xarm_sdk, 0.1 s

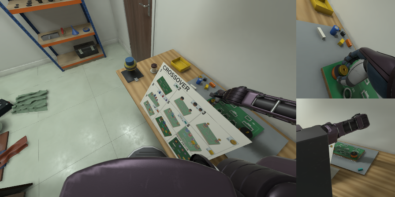R 423 -394 66, -1 0 -100, 88 -48 -1, 32, tips 13 17 104, 20 62 106, 5 62 105, -9 34 51, -18 33 47. Base. Camera 119 -4 571, 54 0 -84, 0 -100 0
arm.set_servo_cartesian([422.8, -393.7, 66.2, -179.2, 0.2, 61.4])
arm.set_gripper_position(339)
arm.move_thumb(12.5, 17.0, 104.4)
arm.move_index(20.1, 61.7, 105.7)
arm.move_middle(5.1, 61.8, 105.4)
arm.move_ring(-8.7, 34.3, 51.2)
arm.move_little(-18.2, 33.1, 46.7)
base.move(0.0, 0.0, 0.0)

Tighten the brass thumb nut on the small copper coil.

arm.set_servo_cartesian([423.0, -394.9, 67.3, -179.9, 0.0, 87.1])
arm.set_gripper_position(325)
arm.move_thumb(12.6, 17.6, 104.4)
arm.move_index(20.0, 61.3, 105.6)
arm.move_middle(5.1, 61.2, 105.4)
arm.move_ring(-8.9, 33.9, 53.2)
arm.move_little(-18.5, 33.7, 48.1)
base.move(-0.1, 0.0, 0.0)
